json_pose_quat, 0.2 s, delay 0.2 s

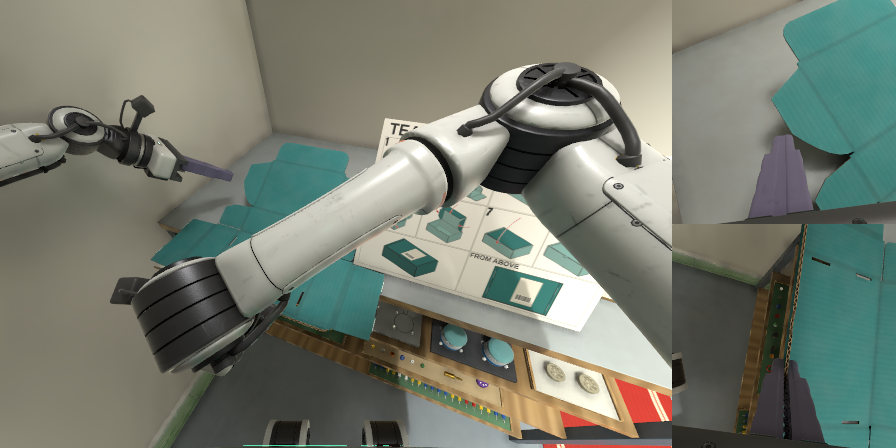R 328 145 836, 42 18 -89, 88 -31 36, 3. L 645 285 896, 52 -53 -67, -72 -70 0, 0. Base. Head 0 46. Camera 151 0 1224, 70 0 -72, 0 -100 0
{"right": {"position": [0.328, 0.145, 0.836], "rotation": [0.057, 0.777, 0.584, 0.230], "gripper": 0.003}, "left": {"position": [0.645, 0.285, 0.896], "rotation": [0.159, 0.841, -0.355, 0.376], "gripper": 0.000}, "base": [0.000, 0.000, 0.000], "head": [0.001, 0.800]}

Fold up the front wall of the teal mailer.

{"right": {"position": [0.327, 0.145, 0.836], "rotation": [0.058, 0.777, 0.585, 0.226], "gripper": 0.000}, "left": {"position": [0.662, 0.279, 0.861], "rotation": [0.170, 0.829, -0.355, 0.398]}, "head": [-0.001, 0.800]}
